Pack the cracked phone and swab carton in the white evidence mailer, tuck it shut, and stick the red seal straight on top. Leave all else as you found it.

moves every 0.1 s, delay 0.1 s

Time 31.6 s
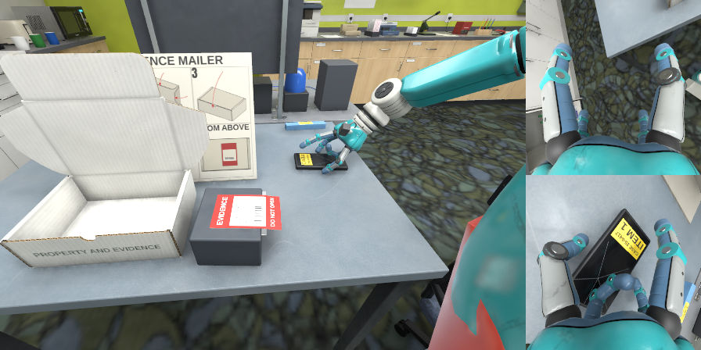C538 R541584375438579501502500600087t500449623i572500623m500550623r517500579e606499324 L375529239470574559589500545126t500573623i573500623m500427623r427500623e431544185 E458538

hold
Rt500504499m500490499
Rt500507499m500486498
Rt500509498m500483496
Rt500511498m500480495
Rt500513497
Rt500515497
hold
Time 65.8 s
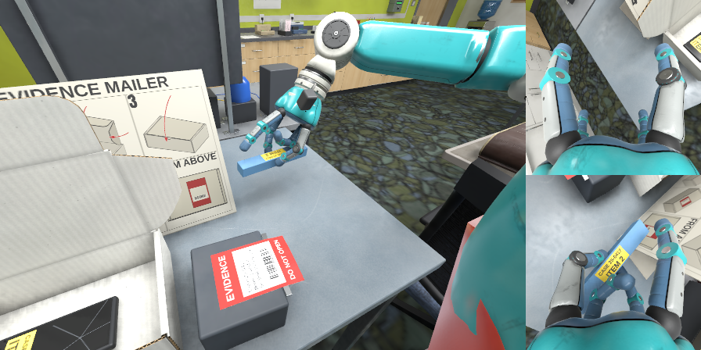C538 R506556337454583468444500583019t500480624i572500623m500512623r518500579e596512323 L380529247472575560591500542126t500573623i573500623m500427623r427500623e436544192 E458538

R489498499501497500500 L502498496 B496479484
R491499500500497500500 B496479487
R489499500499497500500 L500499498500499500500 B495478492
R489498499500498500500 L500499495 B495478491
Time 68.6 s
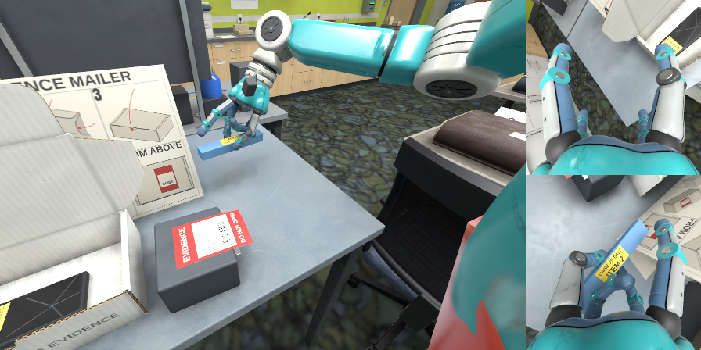C538 R483556351456583465437500578019t500480624i572500623m500512623r518500579e569513333 L380529247472574561591500541126t500573623i573500623m500427623r427500623e436544193 E458538

R492499498500498500500 L499499490500498500500
R491498497500498500500 L499498490500498500500
R492498497500498500500 L500498491500498500500
R495499499 L500499494
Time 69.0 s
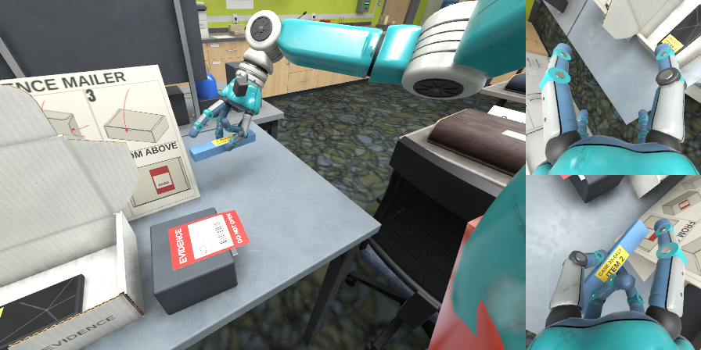C538 R479556351458583463435500576019t500480624i572500623m500512623r518500579e565513333 L380529244470574560590500544126t500573623i573500623m500427623r427500623e436544191 E458538

R498499500 L500499497500499500500
hold
hold
hold
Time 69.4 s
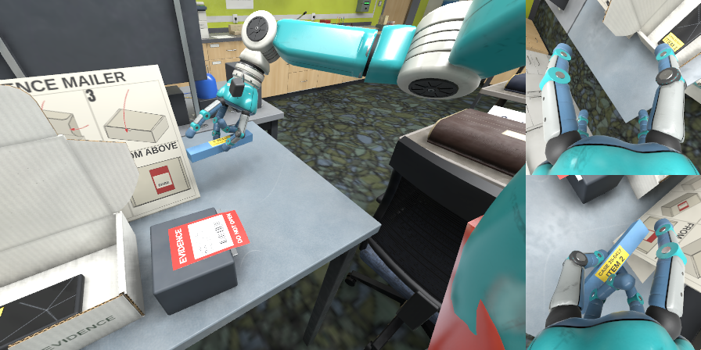C538 R478556350458583463434500575019t500480624i572500623m500512623r518500579e563513333 L379529242470574560589500545126t500573623i573500623m500427623r427500623e437545191 E458538

B500500500 E502500
E517502
E545506
R503498498 L502498499 E580511
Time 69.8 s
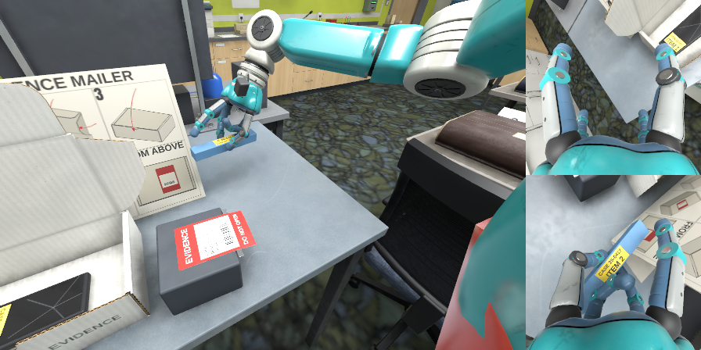C538 R483556351457583465437500578019t500480624i572500623m500512623r518500579e567513330 L380529247472575561591500542126t500573623i573500623m500427623r427500623e436544192 E460538

L503497498 E610516
E631519
E637520
R499499501 L500499500 E629518
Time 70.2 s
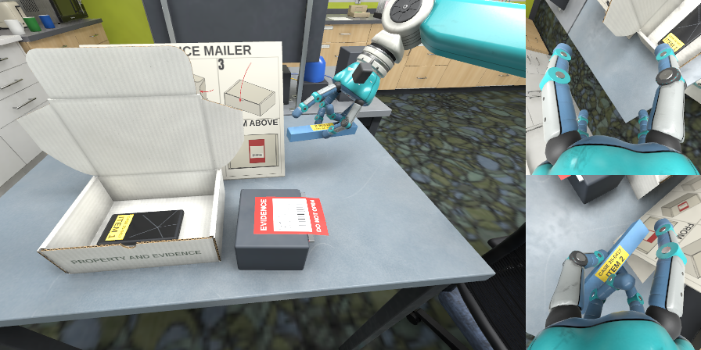C542 R540554347445583488479500598019t500480624i572500623m500512623r518500579e606511291 L401528300502574567600500497126t500573623i573500623m500427623r427500623e427543227 E487542

L500498497 E608515
R499498499 L499498497 E574510
hold
L499499500
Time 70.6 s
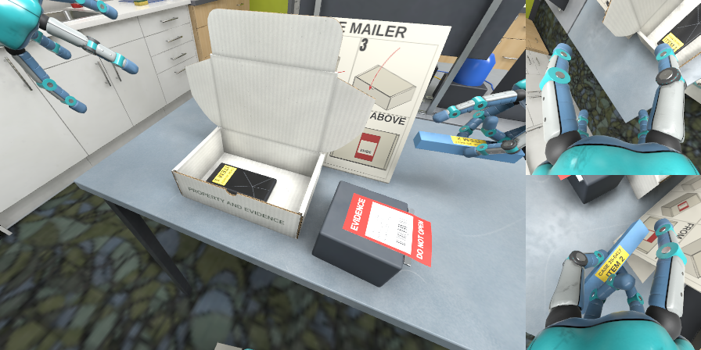C545 R587553320445583513523500597019t500480624i572500623m500512623r518500579e622510241 L441526336531574560589500454126t500573623i573500623m500427623r427500623e433542259 E512546

hold
R499498498
hold
hold
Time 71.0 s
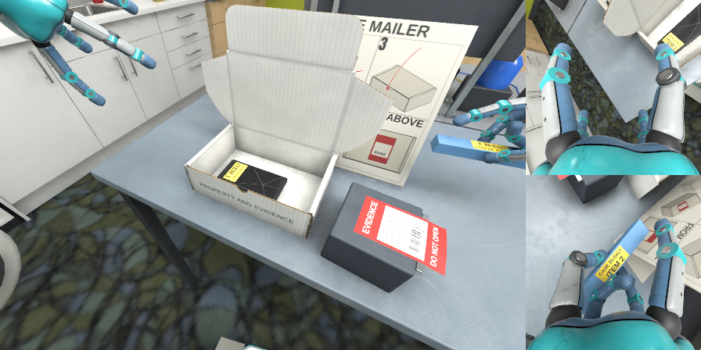C546 R589553317446583514526500597019t500480624i572500623m500512623r518500579e623510237 L445526338533574558587500451126t500573623i573500623m500427623r427500623e434542262 E514546

hold
R500489499
R499478499
R492469498
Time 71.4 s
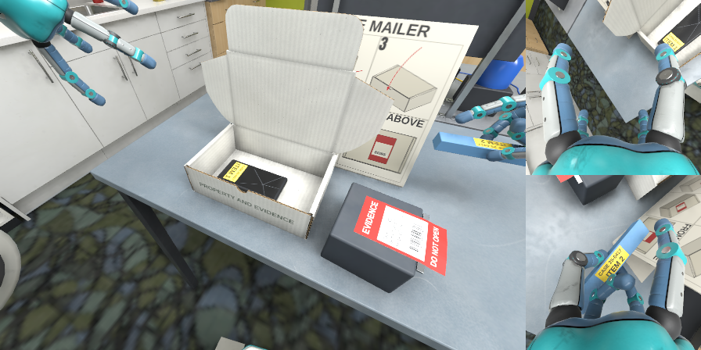C546 R589550316446583514526500597019t500480624i572500623m500512623r518500579e623510236 L445526338533574558587500451126t500573623i573500623m500427623r427500623e434542262 E514546

R481469496500501500500
R464482492500502500500
R449499489500503500500
R441508487500504501500
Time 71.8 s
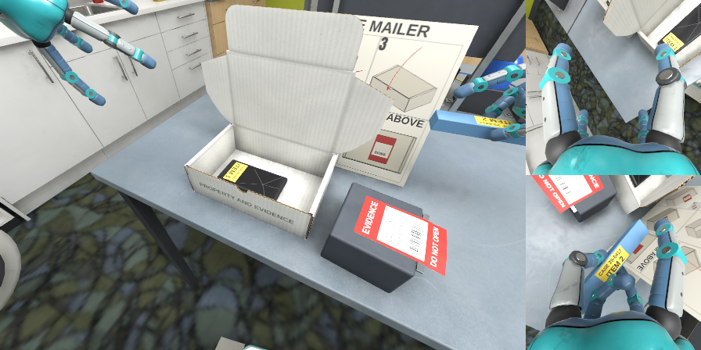C546 R578542314447583516528500596019t500480624i572500623m500512623r518500579e624508237 L445526338533574558587500451126t500573623i573500623m500427623r427500623e434542262 E514546

R441510487500504501500
R440510490500503501500
R441509495500503500500
R440509501500503500500
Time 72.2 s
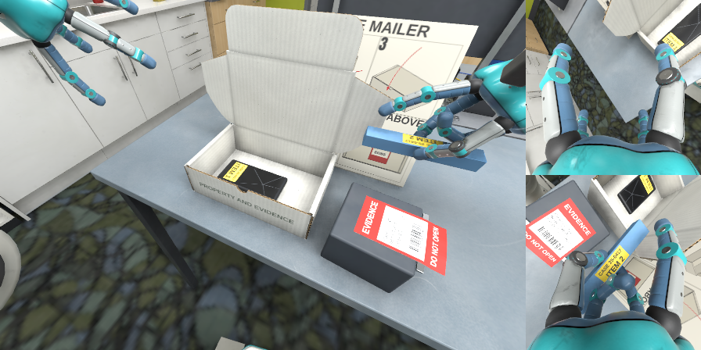C546 R556546310447583518533500595019t500480624i572500623m500512623r518500579e617516238 L445526338533574558587500451126t500573623i573500623m500427623r427500623e434542262 E514546

R441509507500504500500
R443508513501504500500
R444508518501503500500
R444508521500503500500
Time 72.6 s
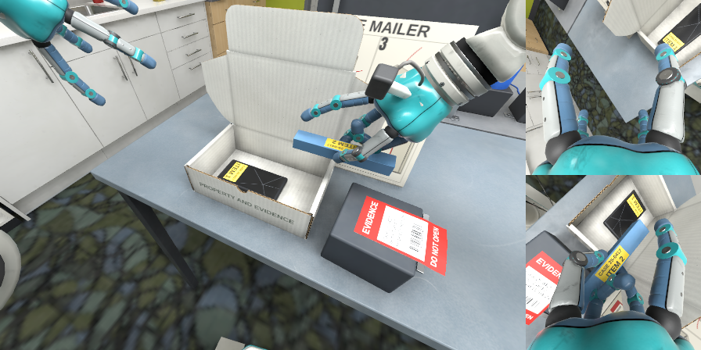C546 R528551314448583522538500592019t500480624i572500623m500512623r518500579e602521246 L445526338532574558587500451126t500573623i573500623m500427623r427500623e434542262 E514546

R444508522500503500500
R447507520501503501500
R452506518501503501500
R464505513500503500500
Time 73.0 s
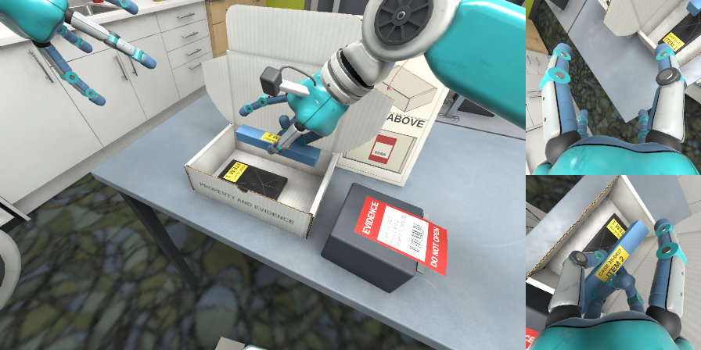C546 R504555323448582524542500591019t500480624i572500623m500512623r518500579e583521257 L445526338532574558587500451126t500573623i573500623m500427623r427500623e434542261 E514546

R477502509
R489500504
hold
R500499499
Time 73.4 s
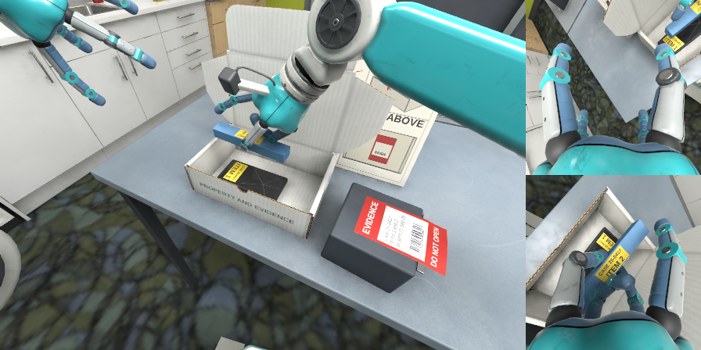C546 R496556327449583525544500590019t500480624i572500623m500512623r518500579e572519261 L445526338533574558587500451126t500573623i573500623m500427623r427500623e434542262 E514546

hold
R500500500
R501508503
R502517505
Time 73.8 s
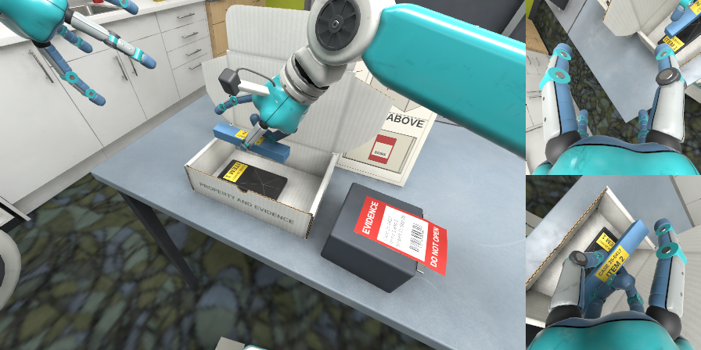C546 R496556327449583525544500590019t500480624i572500623m500512623r518500579e572519261 L445526338533574558587500451126t500573623i573500623m500427623r427500623e434542262 E514546

R502528504
R501535501
R500533499
R500526499
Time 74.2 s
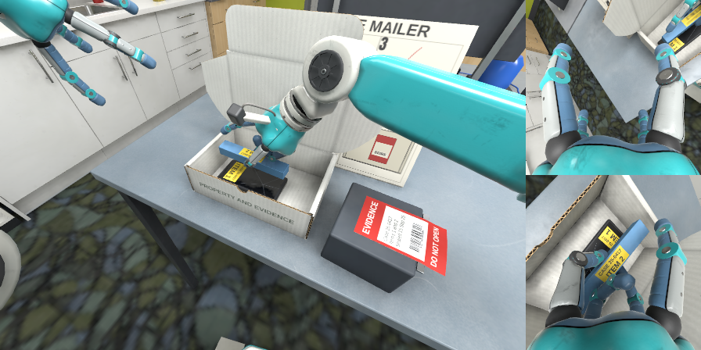C546 R496570329449583524544501590019t500480624i572500623m500512623r518500579e569521259 L445526338533574558587500451126t500573623i573500623m500427623r427500623e434542262 E514546

R500518499
R500512499
R500509499
R500508500
